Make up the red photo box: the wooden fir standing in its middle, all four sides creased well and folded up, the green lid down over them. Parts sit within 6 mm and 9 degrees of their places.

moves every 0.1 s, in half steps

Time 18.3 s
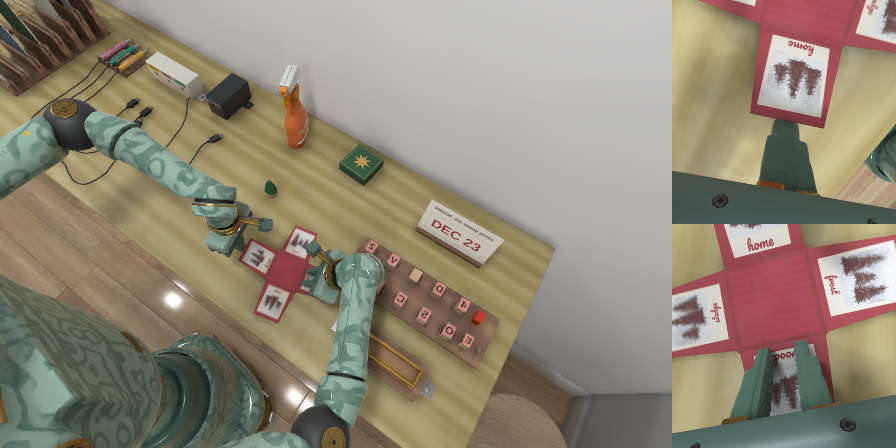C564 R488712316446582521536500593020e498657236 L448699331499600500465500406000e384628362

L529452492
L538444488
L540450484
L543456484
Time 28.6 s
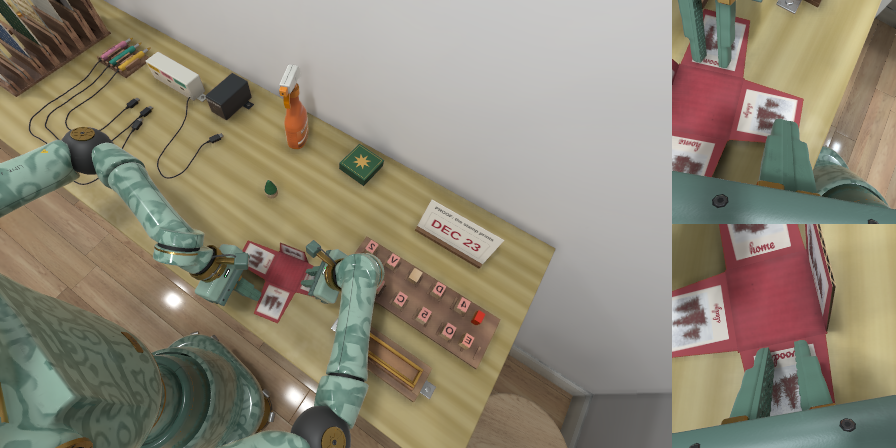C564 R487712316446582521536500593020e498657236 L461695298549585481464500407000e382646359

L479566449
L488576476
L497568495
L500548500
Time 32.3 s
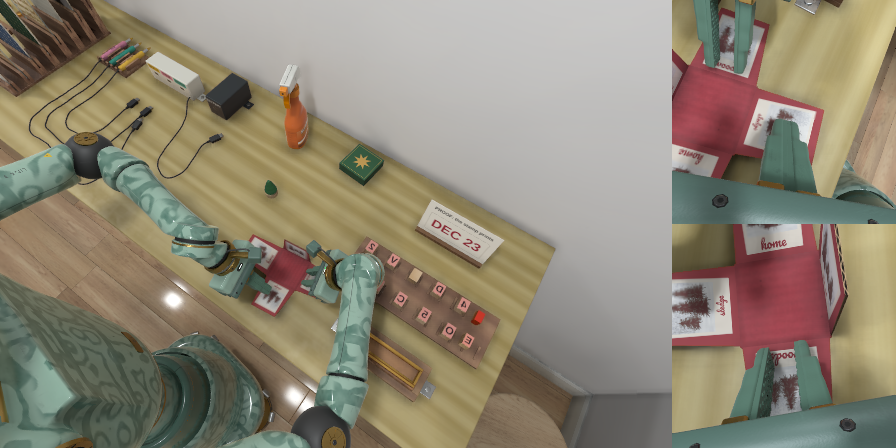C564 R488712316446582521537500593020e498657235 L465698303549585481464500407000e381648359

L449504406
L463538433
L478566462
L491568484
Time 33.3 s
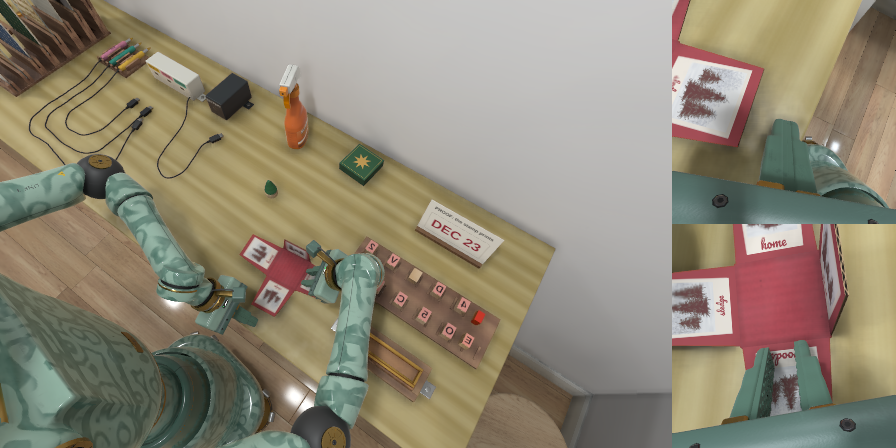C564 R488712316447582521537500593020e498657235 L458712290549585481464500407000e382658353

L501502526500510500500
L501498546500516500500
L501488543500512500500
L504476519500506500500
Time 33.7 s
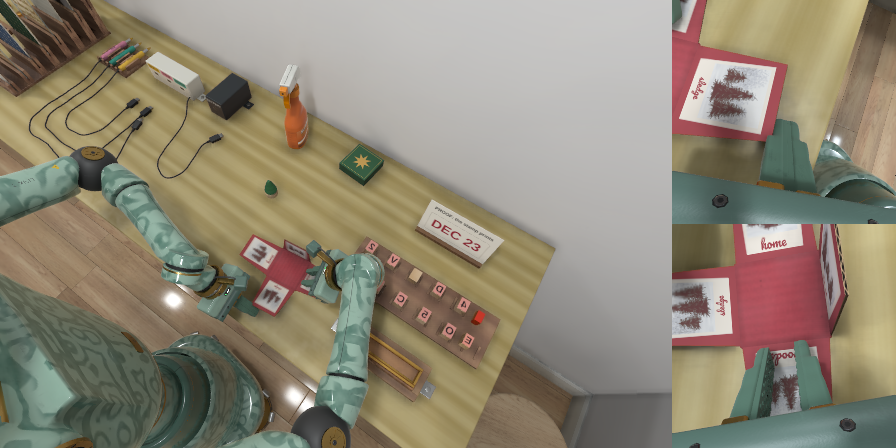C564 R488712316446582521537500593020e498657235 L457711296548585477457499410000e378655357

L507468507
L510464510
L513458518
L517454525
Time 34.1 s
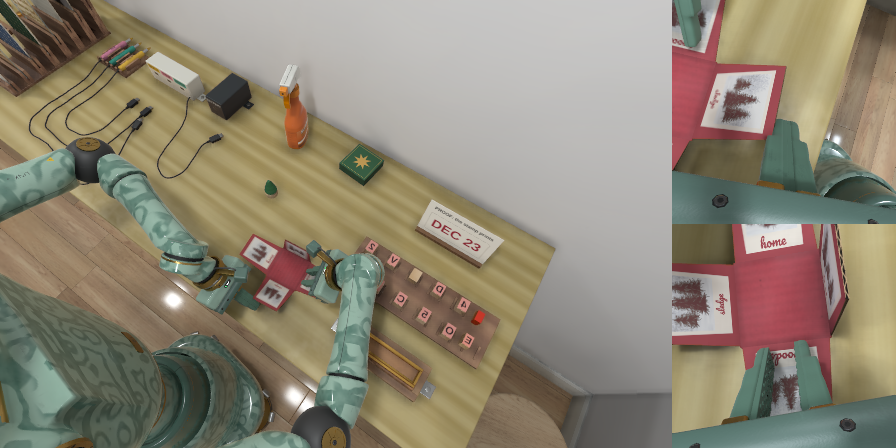C564 R488712316446582521537500593020e498657235 L459704298548585476456500410000e379650359

L523458533
L529466541
L532478549
L535488553
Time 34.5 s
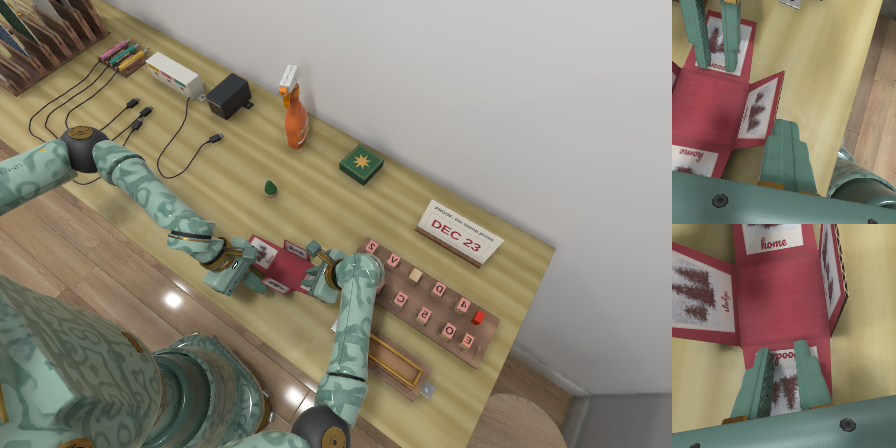C564 R488712316446582521537500593020e498657235 L465697306547585476456500410000e380645361

L535502556
L532518553
L527532545
L520538532
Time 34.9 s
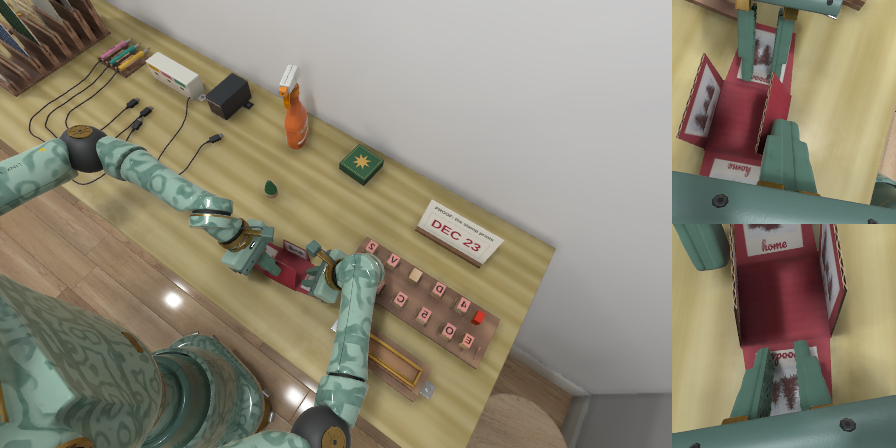C564 R488712316446582521537500593020e498657235 L471699316547585476456500410000e380645361

L511542519
L505544511
L500542500
L497532495
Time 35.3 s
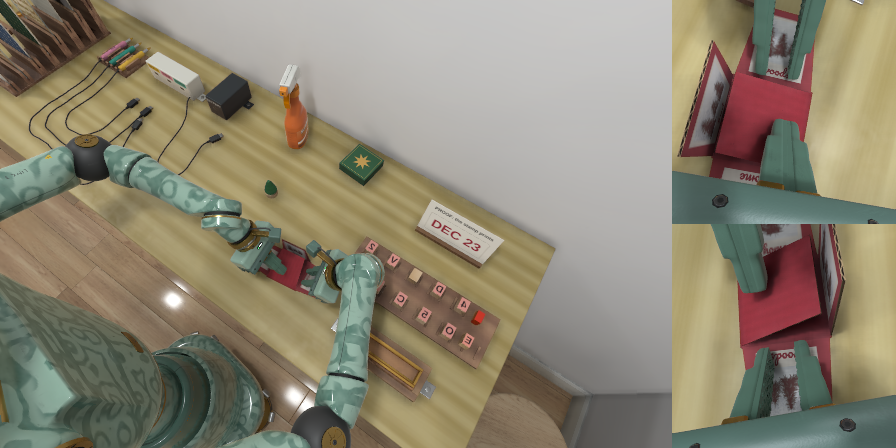C564 R488712316446582521537500593020e498657235 L473708319547585476456500410000e380650359

L497518495
hold
hold
hold
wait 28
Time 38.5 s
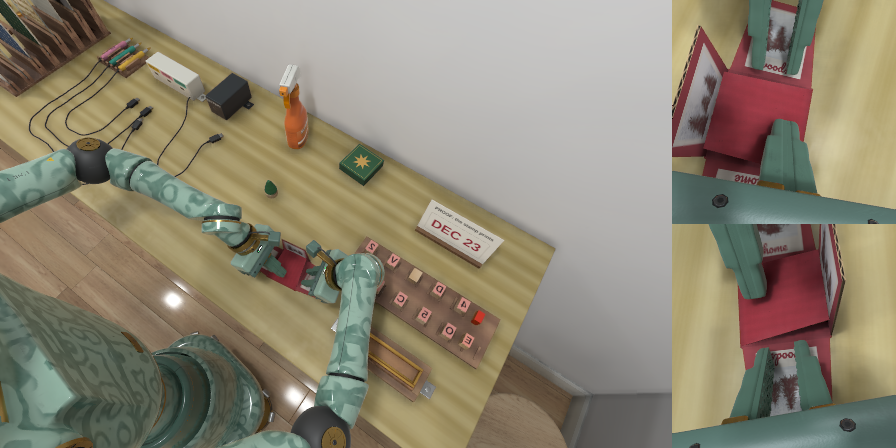C564 R488712316446582521537500593020e498657235 L472710319548585477456500410000e380651358

L499490496
L497478492
L494472487
L492476481
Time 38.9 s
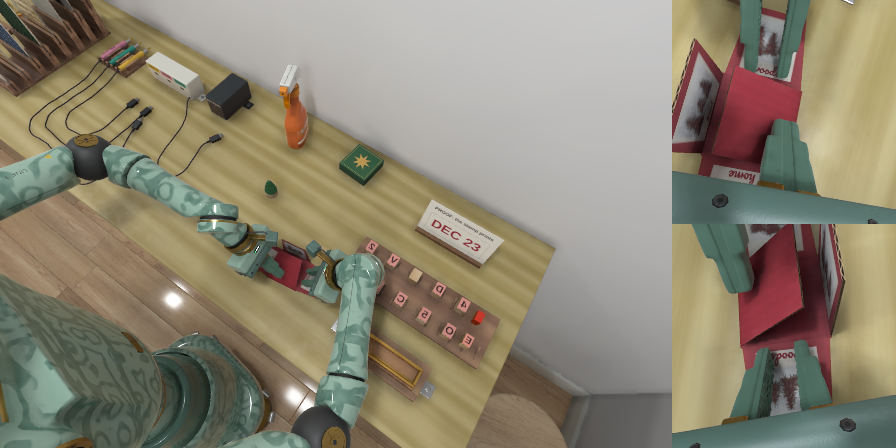C564 R488712316446582521537500593020e498657235 L471706317548585477456500410000e380649359

L488482472
L485486469
L485488472
L485488482501500502500
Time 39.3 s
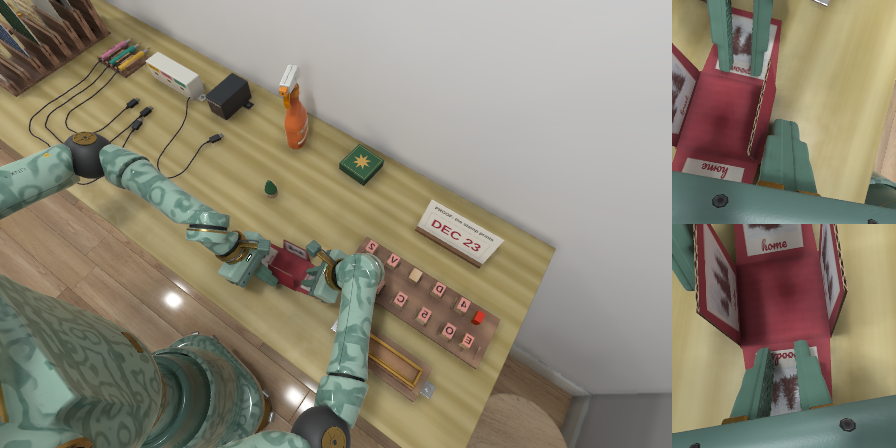C564 R488712316446582521537500593020e498657235 L468703310548585477456500410000e380648360

R497506500499506498500 L467492509503504508500
R496496501498514501500 L442500539508508514500
R491488504500518503500 L419502559510512518500
R482482510502516503480 L408504567511514522500
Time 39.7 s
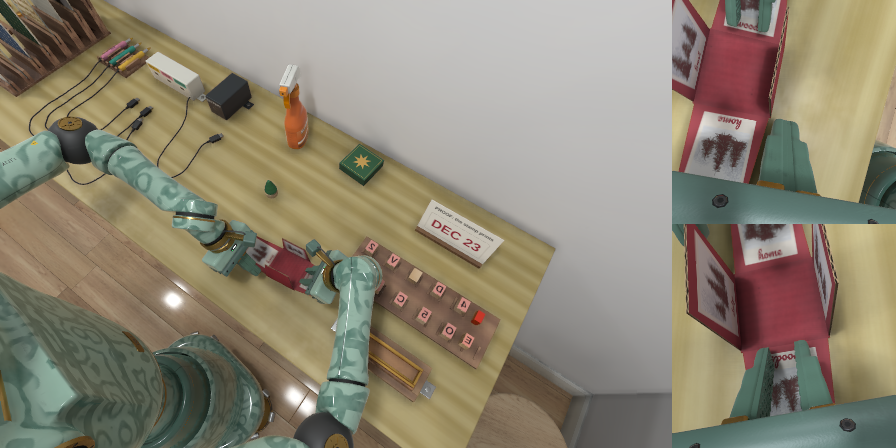C564 R487711317448581526545500589020e499657233 L456703319538590479451501413000e374643365

R475490513503510505500 L412508577513514525500
R472504515503504508500 L427518583515512528500
R481518511 L466532590517508532500
R492524503 L500544590519504531500
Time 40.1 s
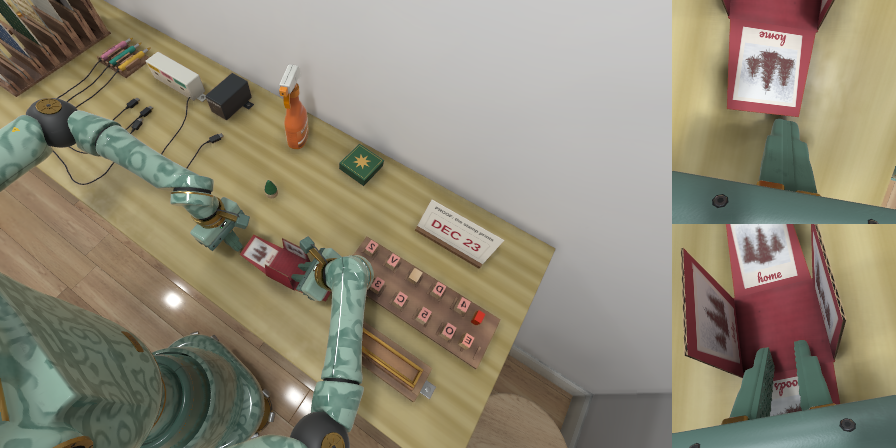C564 R482712319446579529548501588020e498659233 L444707337517598488445499417000e368636369

R499516498 L517540562518502526500
R500514497 L514528527514500520500
L509516509508500511500
hold
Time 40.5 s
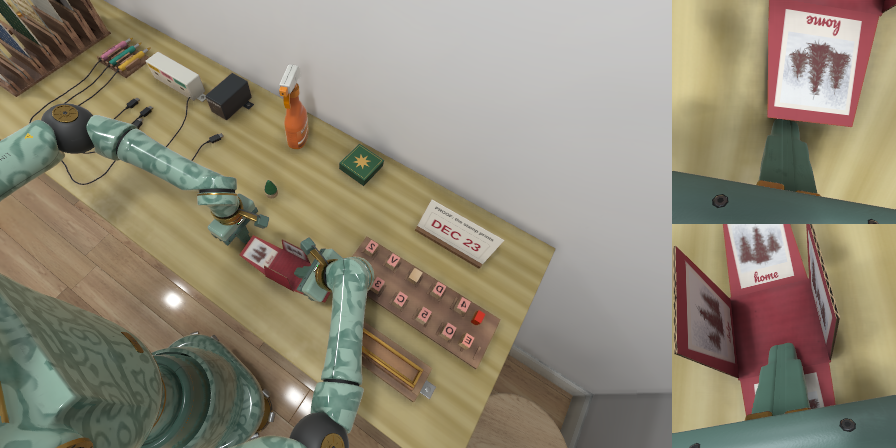C564 R482712319445578530548500588000e498659233 L447713342506600496445500417000e378635365

hold
L501500502
hold
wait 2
L503492480495492493500
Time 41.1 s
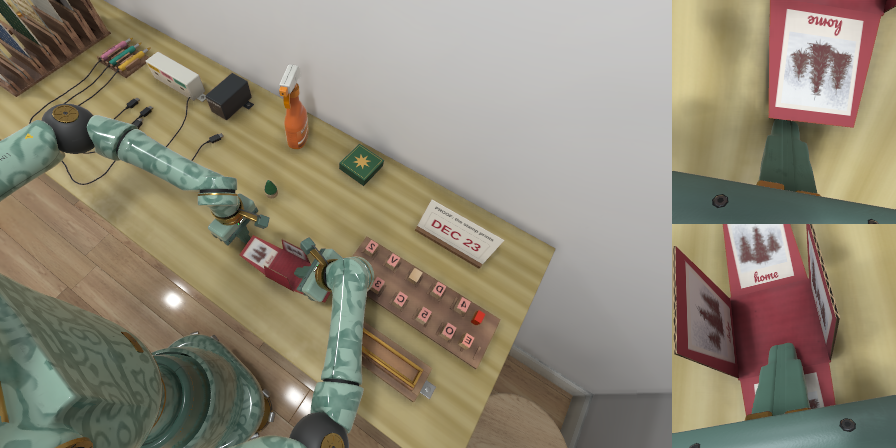C564 R482712319445578530548500588000e498659233 L447713342506600496445500416000e378635365

L506484467490484482500
L509476471486488476500
L513470484483494473500
L521466485483498473500
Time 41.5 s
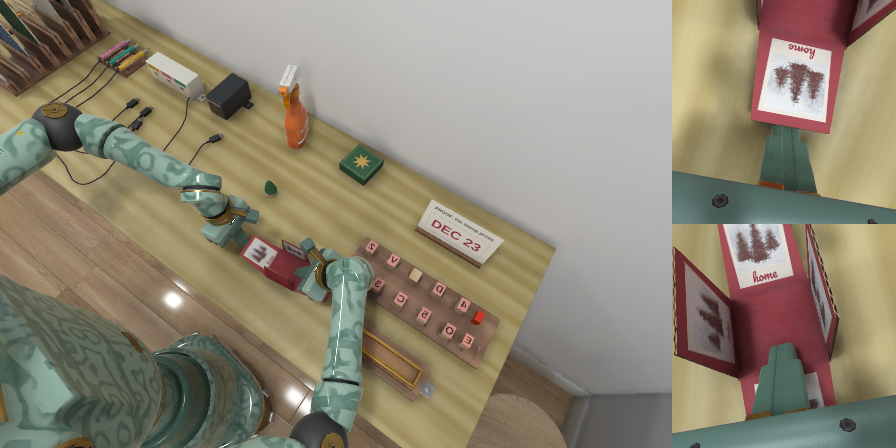C564 R482712319445578530548500588000e498659233 L448708337522597488451500413000e371637368

R499514498499500498500 L528466485484500474500
L536470482487500475500
L544478479487500475500
L550488474487500478500
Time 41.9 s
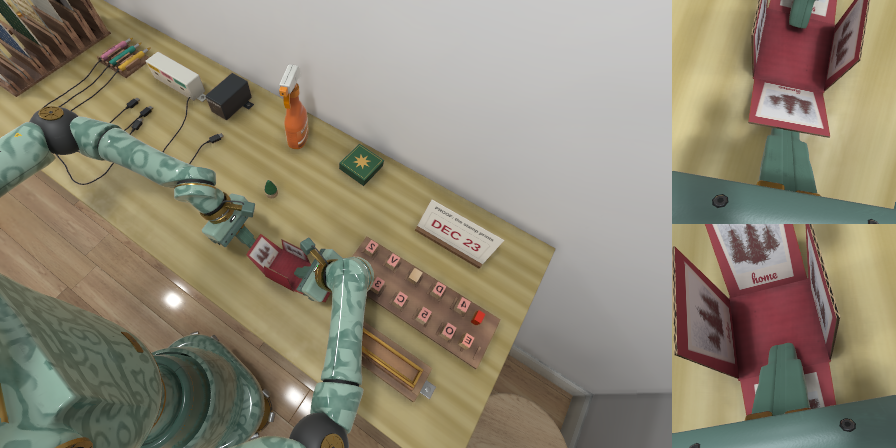C564 R482712319446578530548500588000e498659233 L457701333541588477452500413000e367641369

L554498472488500479500
L551510472490500482500
L548516474491500484500
L541520478494500487500
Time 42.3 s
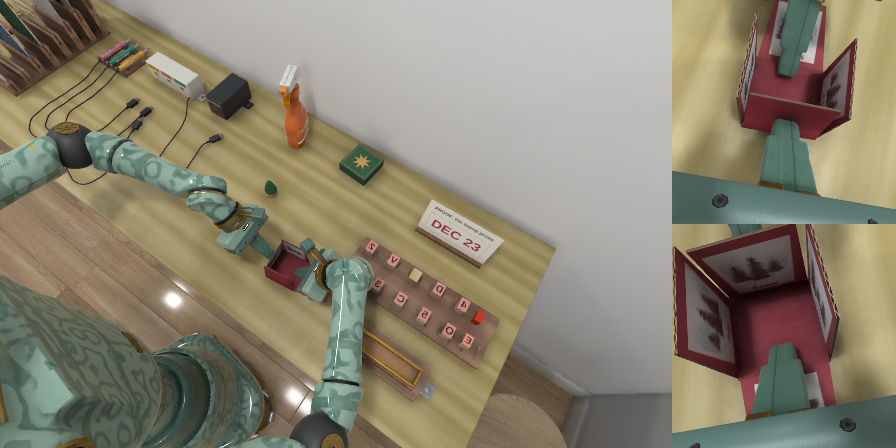C564 R482712319445578530548500588000e498659233 L467703327551581471451499413000e371647365

R498512497 L533524484496500491500
R495504496 L520520491
R499492491498500497500 L513512494
R526480477493498490500 L508510494499500498500
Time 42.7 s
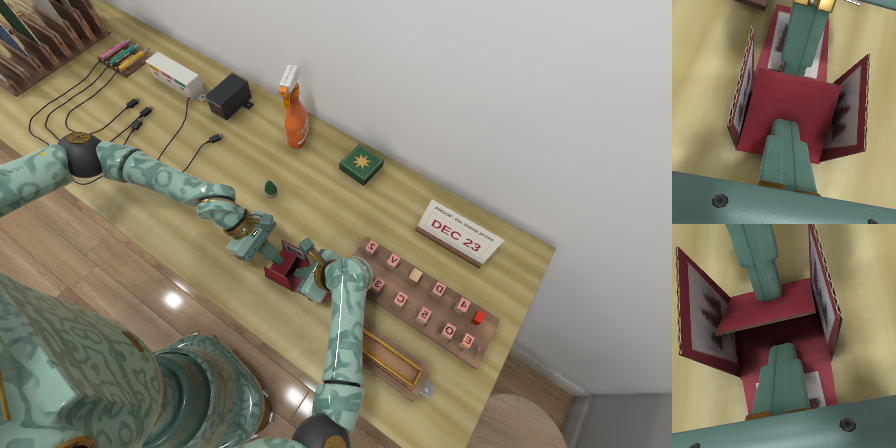C564 R482711318447580529548500588000e498659232 L471707325553579470451500413000e373651362

R558472464489498481500 L508512494
R576478459486500473500 L510516493
R576488459483500468500 L508518494
R568498464481500467500 L505514497
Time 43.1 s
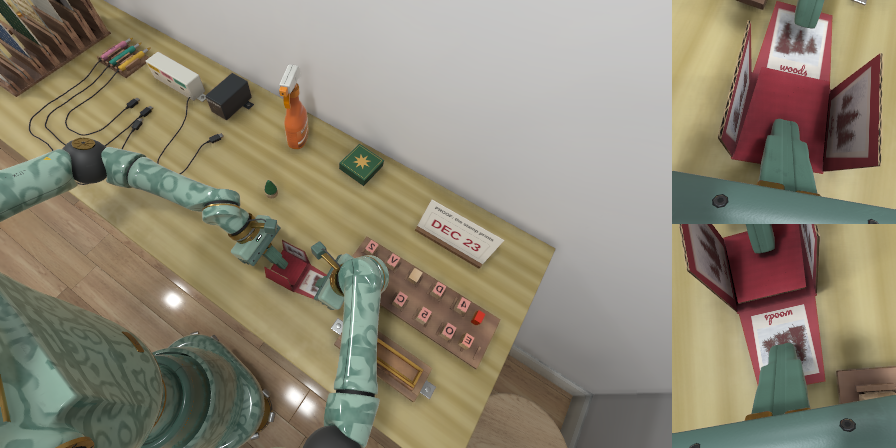C564 R498707310464591519548500588000e502651229 L473710324553579469451499413000e375653360

R557506470481500467500
R543516477480500465500
R532522483481500467500
R516522491485498472500
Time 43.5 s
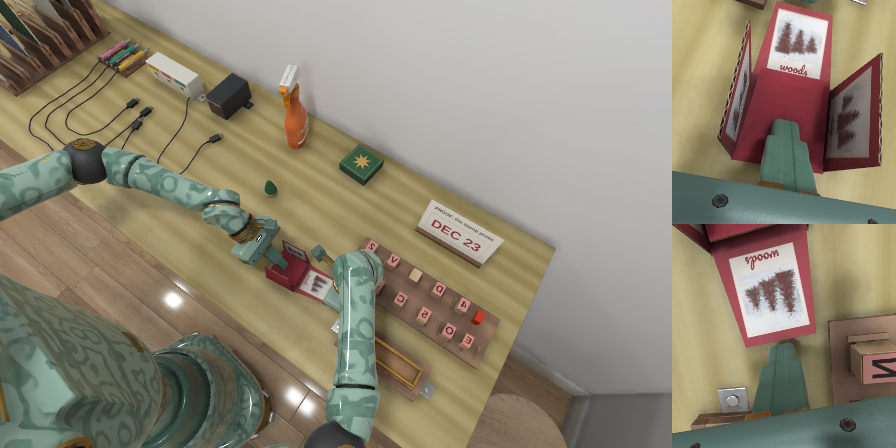C564 R506711305486599507548501588000e504648230 L473710324554579469451500413000e375654360

R505522497489500478500
R500514500494500487500
hold
hold
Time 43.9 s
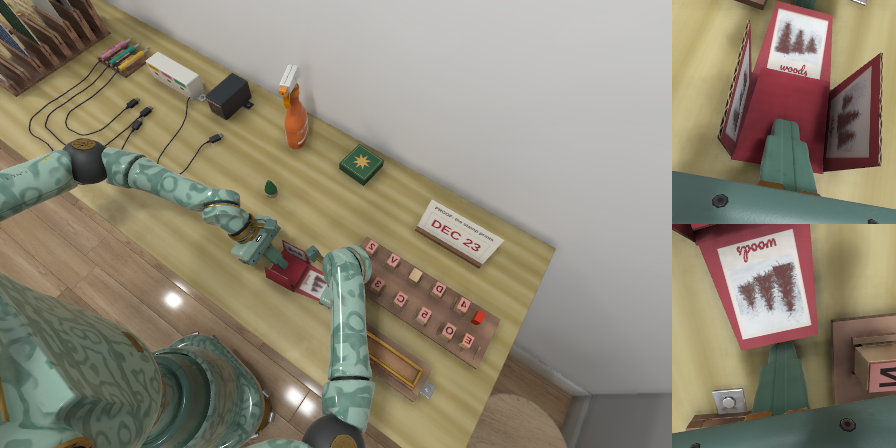C564 R506713305494600503548500588000e503648233 L473710324554579469451500413000e375654360

hold
hold
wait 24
L499494498501496502500
L494484499
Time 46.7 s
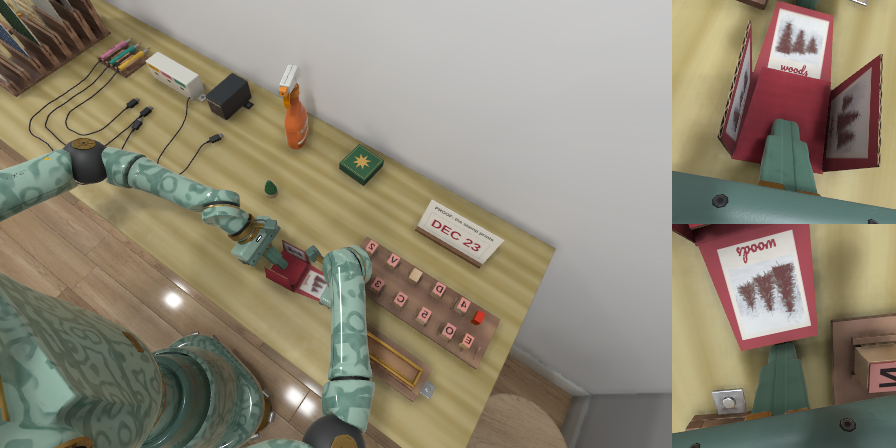C564 R506713305494600503548500588000e503648233 L473709323554579471452500412000e375653360

L485472506502496503500
L472470515505498507500e486466522
L457476523504500509500
L450482523505502511517
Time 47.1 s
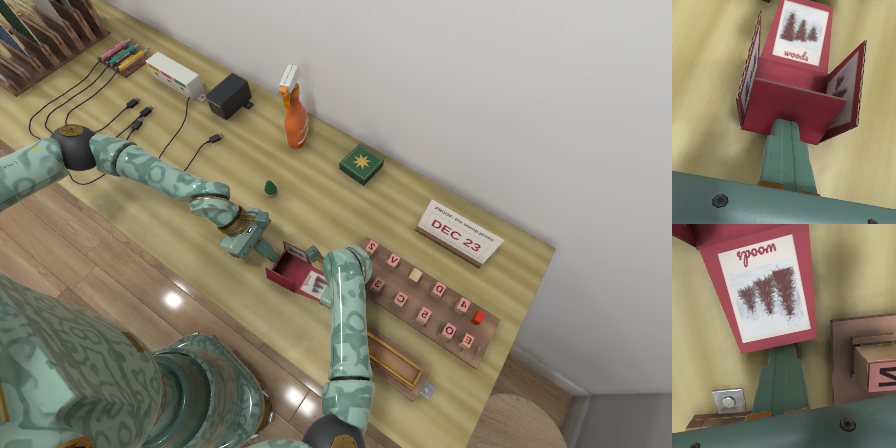C564 R506713305494600503548500588000e503648233 L467704327550582473453500412000e372648364

L463462514505502511500
L484436499503500508500
L506428471500500507500
L520442445497500510500
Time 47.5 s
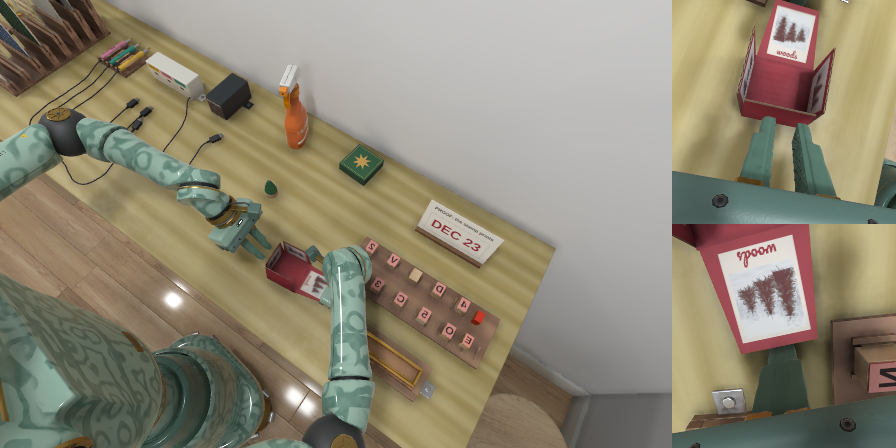C564 R506713305494600503548500588000e503648233 L464692325545586475453499412017e372640367

L527474437494500509500
L523508449495500506500
L515528472
L506528488498500501500
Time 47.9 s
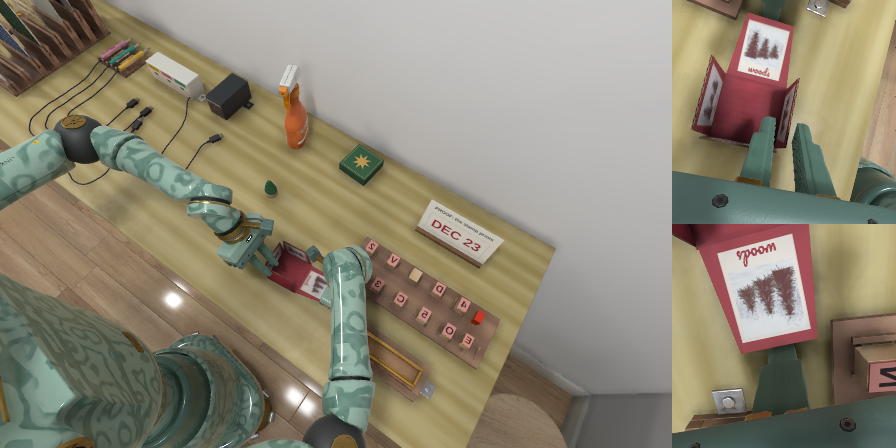C564 R506713305494600503548500588000e503648233 L469694316542587472454494412017e380639362

L502518496
hold
hold
L497500500500500500493
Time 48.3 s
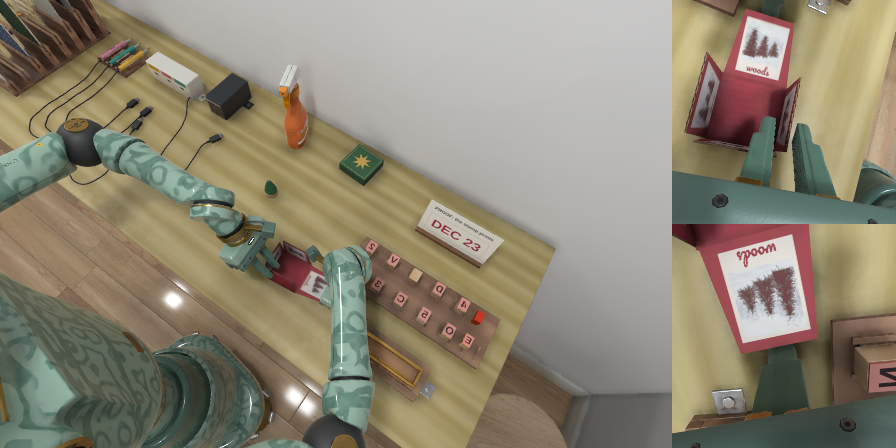C564 R506713305494600503548500588000e503648233 L469696316541587472453493412017e381641362

hold
L500500500500500500495
hold
L500498500500500500497
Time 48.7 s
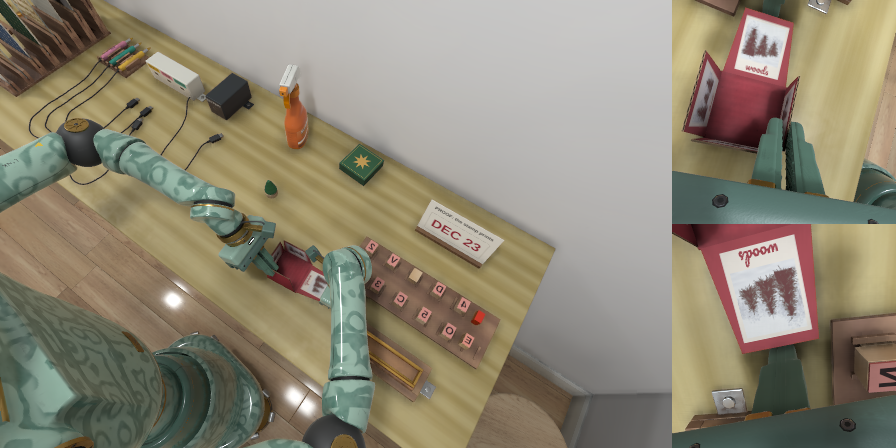C564 R506713305494600503548500588000e503648233 L469696316541587472453493412001e381641362

hold
hold
L499502498
hold
L499502498
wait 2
R497500502
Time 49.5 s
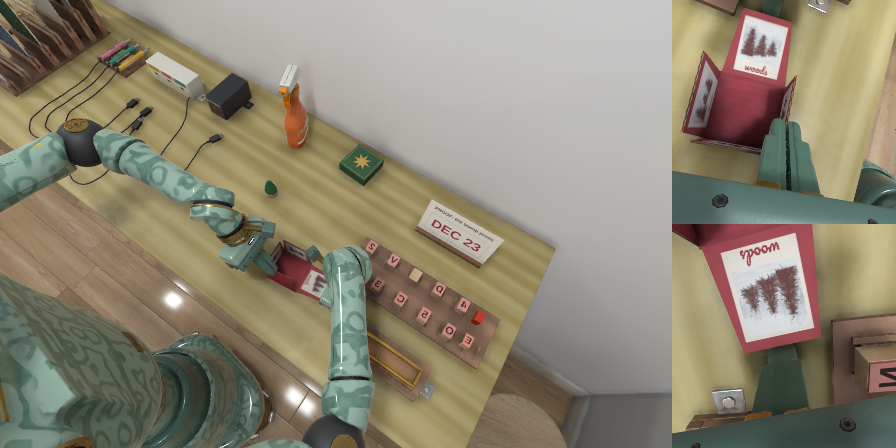C564 R506713305494600503548500588000e503648233 L469696316541587472454493412001e381641362

R492500506501500502500
R493492505506500508500
R492480503510500518500
R491470504512500524500
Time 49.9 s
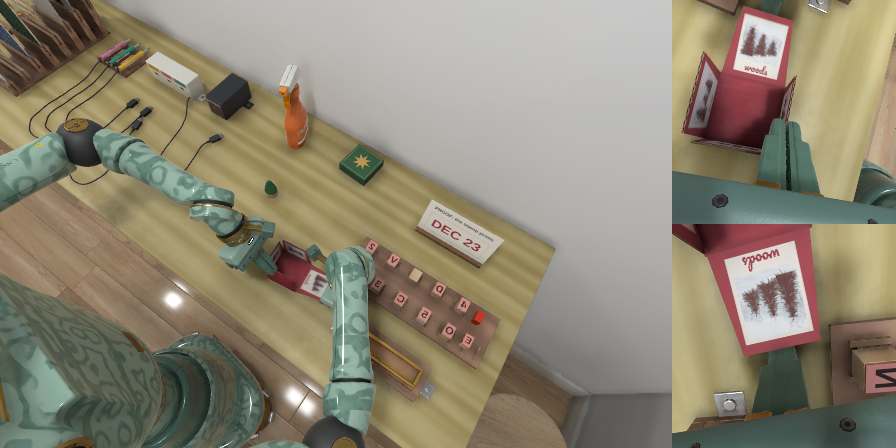C564 R505712306490599505548500588000e503648231 L469696316541587472454493412001e381641362

R486464508513500525500
R478464511514500524500
R470466516514500524500
R461474520514500527500
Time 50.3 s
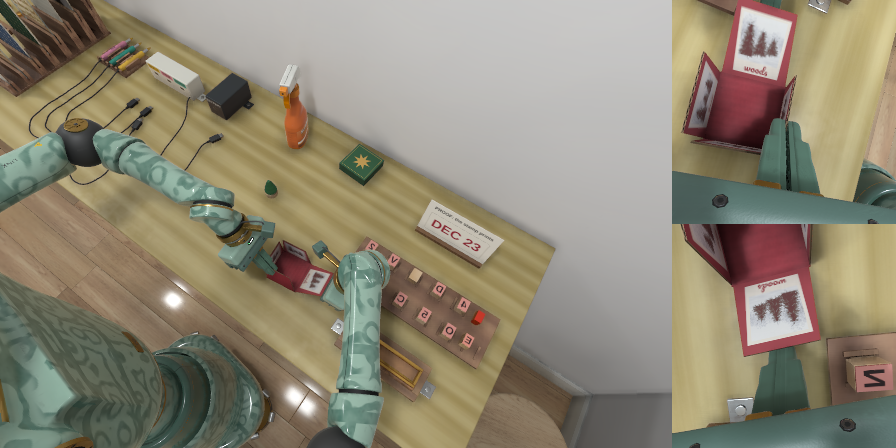C564 R501704308471594516548500588000e504647229 L469696316541587472454493412001e381641362

R456482524514500530500
R451490525514500527500
R448498527513500522500
R448508527510500518500
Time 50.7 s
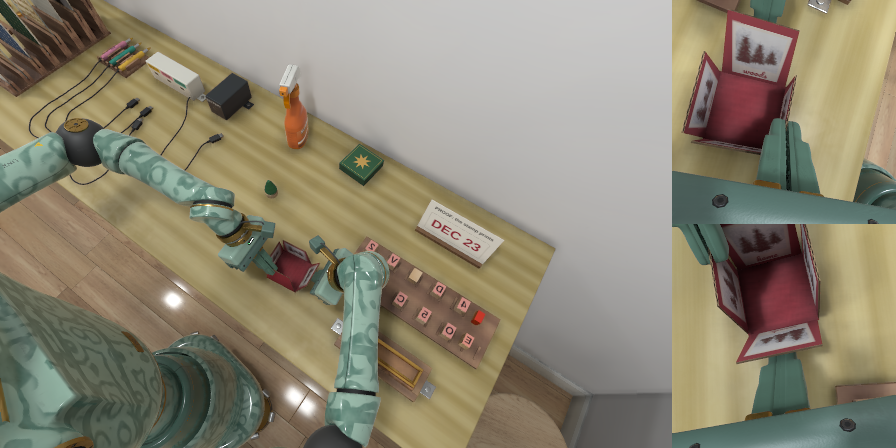C564 R491702313454585525547500588000e503650229 L469696316541587472454493412001e381641362

R451514525508500514500
R459520522506500513500
R468524517504500509500
R475524513
